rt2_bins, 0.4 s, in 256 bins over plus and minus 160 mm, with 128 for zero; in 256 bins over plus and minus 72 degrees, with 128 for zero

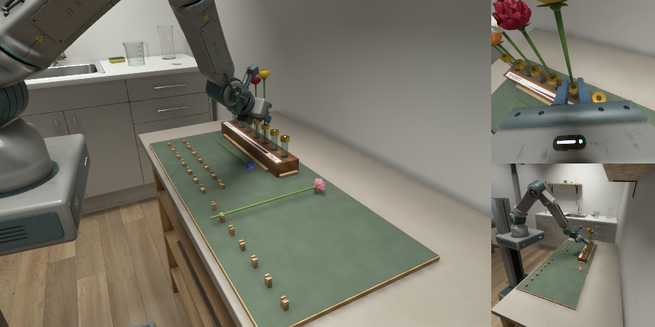R 663 199 958, 66 50 -57, 60 -80 0, 17. Base. Camera 312 -679 1273, 28 85 -44, 95 -33 -2

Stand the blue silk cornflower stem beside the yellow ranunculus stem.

0 107 119 136 132 139 118 215 128 128 128
